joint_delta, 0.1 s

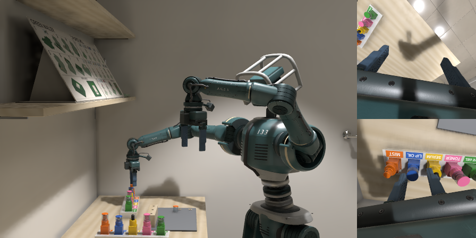R joints 103 78 -122 60 -78 75 168, 394 -652 988, -1 -1 -100, 15 99 -1, 41. L joints 131 23 -112 76 127 -97 47, 489 130 1288, 0 0 -100, 0 100 0, 110. Torso joints 488. Base. Camera 1217 1366 1485, -48 -88 -7, -88 48 0

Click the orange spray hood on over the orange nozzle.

R548592514682414528509500 L500499500499500500499500 B500500500
